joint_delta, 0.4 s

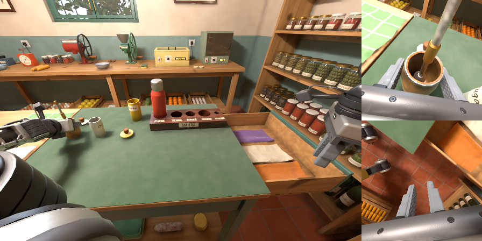R joints 114 24 -107 85 112 -87 -32, 481 -97 980, 0 -2 -100, 100 -2 0, 22. L joints 97 127 -116 95 26 -23 -113, 221 764 862, 53 68 -51, 79 -61 0, 64. Torso joints 342. Base. Head 35 34. Camera 112 52 1233, 67 48 -57, 58 -81 0

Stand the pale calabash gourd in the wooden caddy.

R499501499502499502501500 L425550584606538463488495 T503
